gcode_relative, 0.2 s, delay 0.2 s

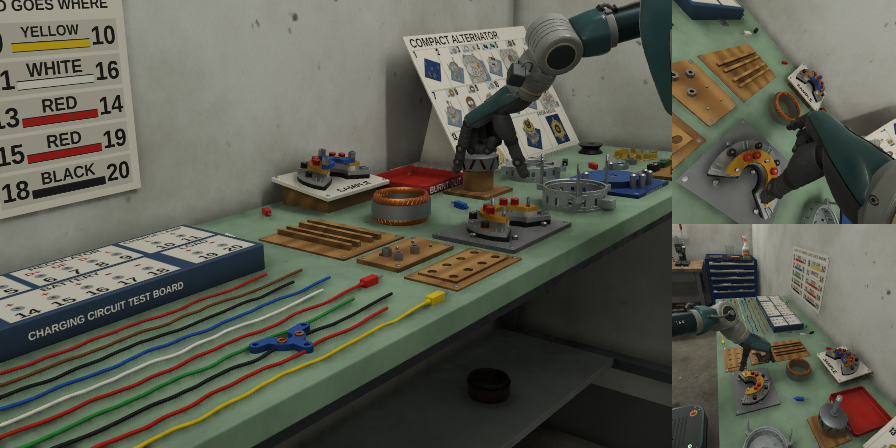R 509 -293 100, 0 -10 -99, 99 15 -1, 70, tips 15 -11 123, 15 105 124, 6 43 74, -10 40 66, -21 39 60. Base. Camera -178 815 368, 66 -71 -27, -74 -67 -4

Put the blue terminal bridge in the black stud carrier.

G91 G1 X-6.1 Y39.6 Z-2.4 A0.8 B0.0 C-0.9 S46.5
M100 (thumb) 0.0 1.3 0.2
M100 (index) 0.1 -9.3 -9.3
